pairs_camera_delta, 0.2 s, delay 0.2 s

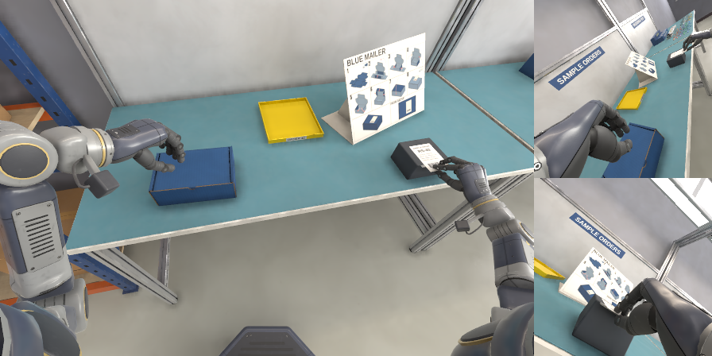R 531 -28 728, -18 -33 93, -11 -93 -35, 0, tips 15 38 125, 23 53 126, 6 54 125, -10 40 65, -21 39 59. L -195 -34 493, 18 39 90, -55 80 -24, 10, tips 15 -34 125, 21 -59 125, 4 -60 125, -12 -60 122, -28 -62 109. Base. Head 0 52. Camera 1536, 0 -62 -79

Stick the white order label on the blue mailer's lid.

R: position x=+0 y=+0 z=+2 rotation rx=-0.2 ry=+0.1 rz=+0.0 grip=-1 thumb thumb_x=+2 thumb_y=+19 thumb_z=-8 index index_x=-2 index_y=-8 index_z=-4 middle middle_x=-1 middle_y=-7 middle_z=-3 ring ring_x=+0 ring_y=+0 ring_z=-5 little little_x=+1 little_y=+1 little_z=-4 | L: position x=+0 y=+0 z=+0 rotation rx=+0.0 ry=+0.1 rz=-0.1 grip=-1 thumb thumb_x=+0 thumb_y=+0 thumb_z=+0 index index_x=+0 index_y=+0 index_z=+1 middle middle_x=+0 middle_y=-1 middle_z=+0 ring ring_x=+0 ring_y=+0 ring_z=+0 little little_x=+0 little_y=+0 little_z=+0 | base forward=+0 left=+0 turn_left=+0.0
